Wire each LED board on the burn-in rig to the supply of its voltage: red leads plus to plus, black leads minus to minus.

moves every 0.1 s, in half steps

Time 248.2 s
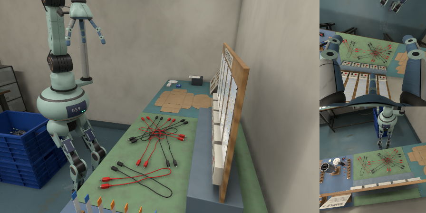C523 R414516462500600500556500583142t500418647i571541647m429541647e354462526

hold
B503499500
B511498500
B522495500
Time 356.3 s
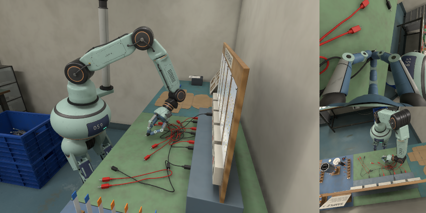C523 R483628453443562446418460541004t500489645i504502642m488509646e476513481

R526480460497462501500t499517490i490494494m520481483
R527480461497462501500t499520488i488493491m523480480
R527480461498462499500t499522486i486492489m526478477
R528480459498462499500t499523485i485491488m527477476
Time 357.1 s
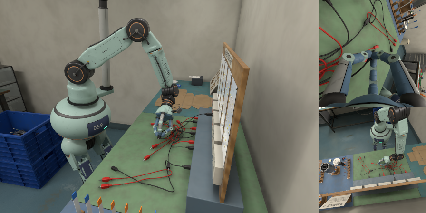C523 R496620436478560423409460495003t500489645i503502642m489509646e471504479

R526480459496462499500
R526482460496464499500
R526482459496464499500t499523484i487492490m526476475
R526480459497464501500
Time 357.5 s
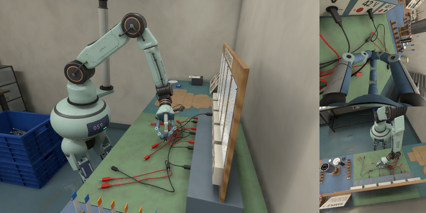C523 R504615425504558418414460468003t500489645i503502642m489509646e467499475

R528480459498462499500t499523484i488493491
R526480459496462499500
R525480456496462499500t499523485i488493492m527475474
R527480457497464497500t499523485i489493492
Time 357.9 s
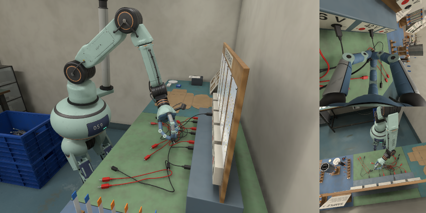C523 R511611416527556422427459446003t500490645i503502642m489509646e463495468

R527480457499464497500t499523485
R528480455498462499500t499523485
R526480454497462497500t499523485i489494493
R525480456497464497500t499523485i490494493
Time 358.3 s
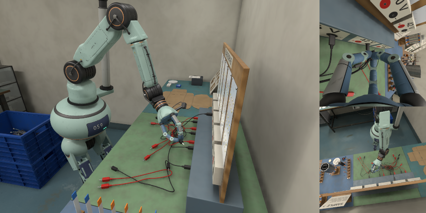C523 R517606407548554431444459428003t500490645i503502642m489509646e457491460

R525480456499462497500t499523485m526475474
R526478454499462497500t499523485i490494494
R526480452497462497500t498523485i491495494
R528480453497462497500t498523484
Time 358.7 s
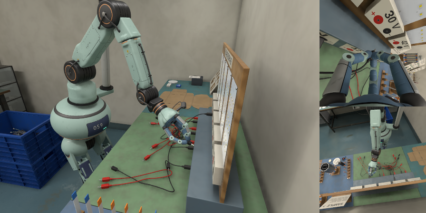C523 R524602398566552446465458416003t500490645i503502642m489509646e451490450

R526480454499462497500t498523484m527474473
R525482456499462497500t498523484i492495495
R521486461500464496500t498523484m526474473
R519488467500462496500t498523484m526474474
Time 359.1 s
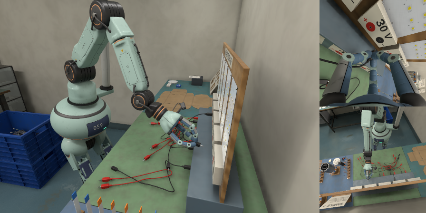C523 R529599390579551466489458410003t500490645i503502642m489509646e446491441

R516492474499462497500t498523484i493496495
R511494481499466497500t498523484i493496496
R506498489501478498500t498523484m526474473
Rt498523484i494496496
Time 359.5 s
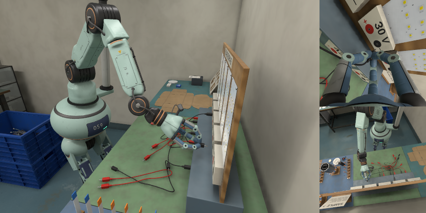C523 R531598387585550483506458410003t500489645i503502642m488509646e444494434

R502500501501498498500t498521486i497498499m523475477
Rt498517490i501500501m518478483
Rt498517490m519478482
Rt498519488m521477481
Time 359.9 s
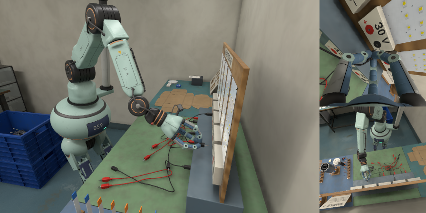C523 R532598387585549483506458410004t500489645i504502643m488509646e444495434

Rt498519488
Rt498519488
Rt498519488
Rt498519488
R503500503501498503500t498519488
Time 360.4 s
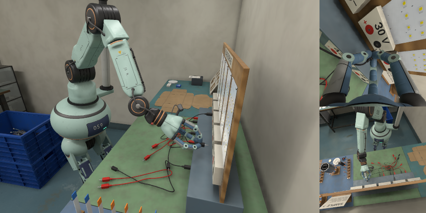C523 R532598388585549483507458410004t500489645i505502643m489509646e444495434

R506498507502498507500t498519488
R511498504t498519488
R517498500t498519488
R518500496t498519488
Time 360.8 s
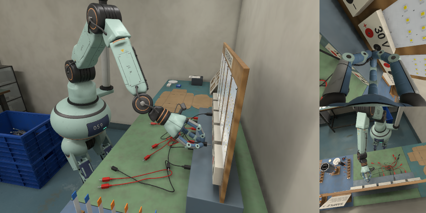C523 R535597388584552484509459409004t500489645i505502643m489509646e445495435

R517500494t498519488
R517502494t498519488
R519502494t498519488
R524500494t498520487i498499499m522477479
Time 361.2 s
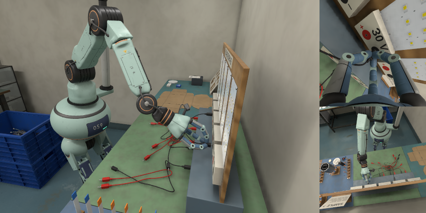C523 R537598387584552484509459409005t500489645i505502644m489509646e446496434

R528502493t498522486i495497497m524476476
R526502493t498523485i492496495m527475473
Rt498524484i491495495m526475475
R508502496t500522487i479489482m528483479
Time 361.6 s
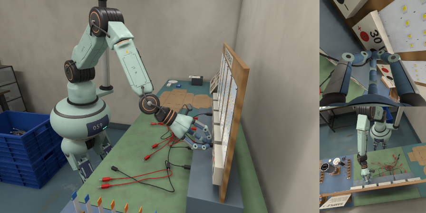C523 R539598387584552484509459409004t500489645i505502643m489508645e447497434

R500502500
R497502501
Rm527481478
hold
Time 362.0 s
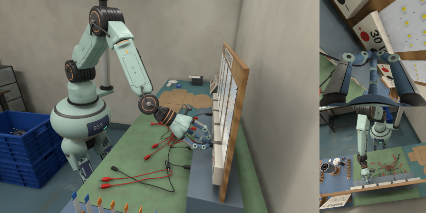C523 R539598387584552484508459409003t500490645i504502642m489509646e447497434

hold
Rt500515491i486492488m520485485
R503502499t500505498i496497497m506495497
Rt500499500i501501500m499501500
R500500500499502502500t500497500i503502501m497502500
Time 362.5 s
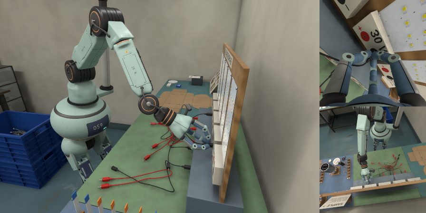C523 R539598387584552484508459409005t500488646i504502642m488510646e447497434

R495494502501514503500t500495500i506504501m496502500
R488488504501528503500t500490500i513507503m492503500
R480484507501536503500t500490501i512507503m494501501
R472482511501538503500t500494501i510505503
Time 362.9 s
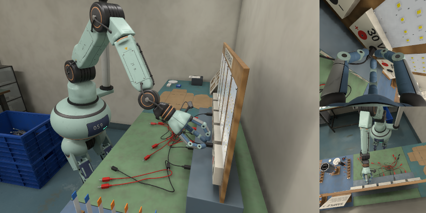C523 R537596387579553470493459409024t500479646i514508645m481512646e447492440

R467482509501538503500i505503502
R462482505501538503500t500504500i500500501m503497500
R457486501501536503500t500506498i493496497m508495497
R456492498499536502500t500503500i498499500m503498500
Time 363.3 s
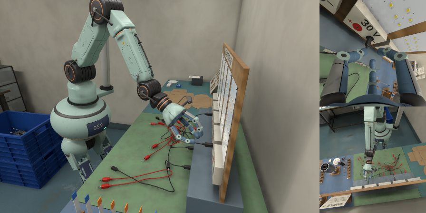C523 R528592388567555450469460414024t500480646i517510646m483510646e445486447

R456500492499538502500t500506498i491495496m508495496
R459506491501538503500t500498501i502501501m498501501
R459512491501538503500t500505498i494497497m507496497
R458516493501538503500t500498501i505503502m496502502
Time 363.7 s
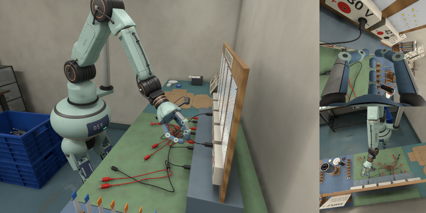C523 R518593386550556434447460425016t500482645i513507645m487508645e445484451

R458518493502538501500i504502502
R460518493502538501500t500497502
R460520493501538503500
R462522494501538503500
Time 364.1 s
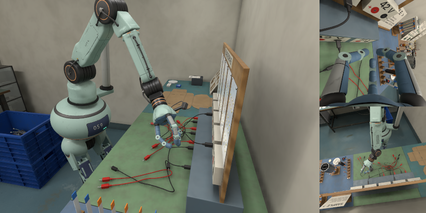C523 R508597384529558424428461443021t500481647i516509646m484509646e449486452

R463522497501538503500
R460520498502538501500
R460522500502538501500
R461522500502538501500
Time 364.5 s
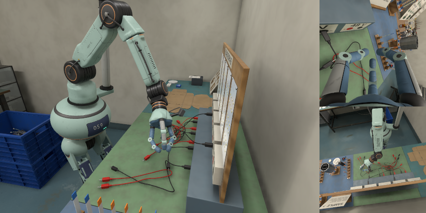C523 R500601383509559420416461461022t500481647i516509646m484509646e453490452

R463522501501536503500
R461524502501536503500
R461522500502538501500
R461522500502538501500
